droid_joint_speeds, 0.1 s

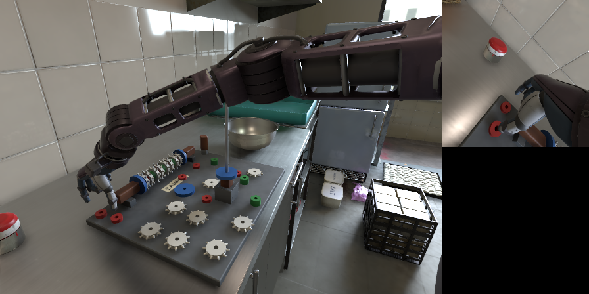R joints 85 7 -112 57 70 -39 47, 646 38 56, 0 0 -100, 94 34 0, 42, tips 13 2 105, 13 76 106, 5 36 62, -9 33 55, -18 33 50. Torso joints 763. Base. Camera 156 186 372, 62 -68 -40, -74 -67 -1

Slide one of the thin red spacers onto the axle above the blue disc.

[0.00, 0.00, 0.00, -0.01, 0.01, 0.00, -0.01, 0.48, 0.000, 0.000, 0.000, 0.000, 0.000, 0.000, 0.000, 0.000, 0.000, 0.000, 0.000, 0.000, 0.000, 0.000, 0.000, 0.000, 0.000, 0.000, 0.00]
